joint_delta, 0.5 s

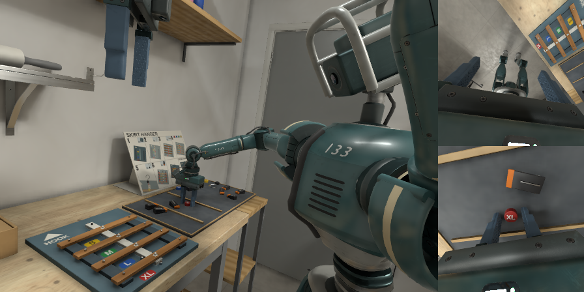R joints 92 88 -111 91 -91 72 -56, 363 -544 22, 0 -1 -100, 86 -51 0, 38. L joints 147 11 -129 61 -32 102 -144, 467 112 454, 0 0 -100, 0 -100 0, 110. Torso joints 456. Base. Camera 375 473 425, -11 -98 -15, -99 9 13

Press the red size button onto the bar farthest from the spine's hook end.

R500500500500500500500476 B500500500
